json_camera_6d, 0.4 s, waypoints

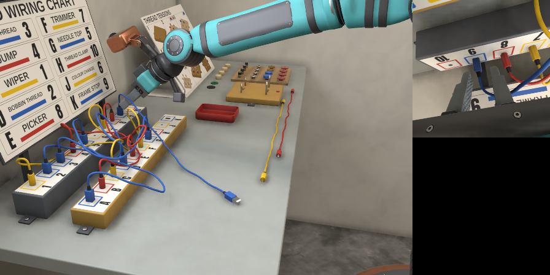R -210 -95 1092, -71 55 45, -25 39 -88, 28. Base. Camera 455, 0 -91 -41
{"arm": {"position": [-0.210, -0.095, 1.092], "rotation": [0.659, 0.739, 0.141, -0.252, 0.394, -0.884], "gripper": 0.028}, "base": [0.000, 0.000, 0.000]}

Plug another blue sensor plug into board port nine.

{"arm": {"position": [-0.225, -0.076, 1.060], "rotation": [0.660, 0.737, 0.142, -0.251, 0.395, -0.884], "gripper": 0.028}, "base": [0.000, 0.000, 0.000]}
